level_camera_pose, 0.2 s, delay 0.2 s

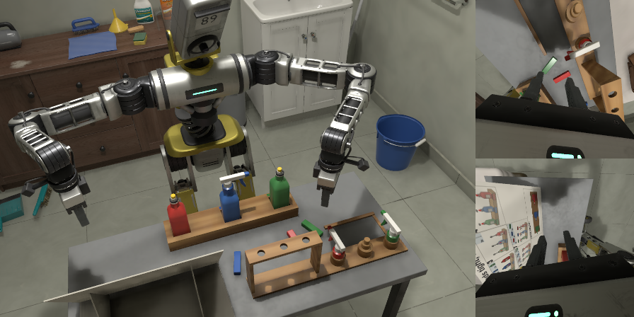R -462 818 714, 1 100 0, -52 0 86, 34. L 205 914 833, -1 100 -1, -38 -2 -92, 44. Base. Camera 1101, -4 67 74, 100 6 0
R385705428501600500448500586034 L551728458499600499462498408044 B500500500

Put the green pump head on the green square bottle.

R384705428 L572735454499600498531498405044
